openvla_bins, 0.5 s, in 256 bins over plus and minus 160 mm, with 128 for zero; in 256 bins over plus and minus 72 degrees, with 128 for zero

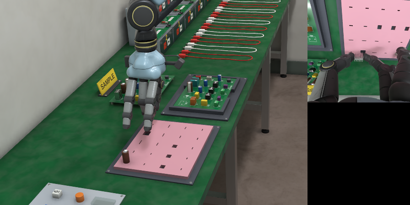R -5 14 1442, 8 90 44, -35 44 -83, 20, tips 0 -23 176, 30 111 167, 0 20 178, -30 111 168. Camera 736, -9 -89 -45

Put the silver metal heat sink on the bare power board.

176 89 199 128 128 128 10 128 128 128 128 128 128 128 128 128 128 128 128
